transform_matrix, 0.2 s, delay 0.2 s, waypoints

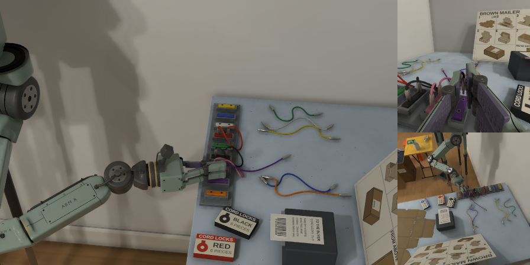R 723 -145 68, 100 5 0, 5 -100 0, 7. Base. Camera 573 -1135 1015, 8 76 -64, 100 -10 0
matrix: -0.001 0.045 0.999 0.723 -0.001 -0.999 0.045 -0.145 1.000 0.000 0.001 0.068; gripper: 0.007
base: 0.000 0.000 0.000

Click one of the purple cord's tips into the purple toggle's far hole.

matrix: -0.001 0.045 0.999 0.723 -0.001 -0.999 0.045 -0.145 1.000 -0.001 0.001 0.052; gripper: 0.001
base: 0.000 0.001 0.000
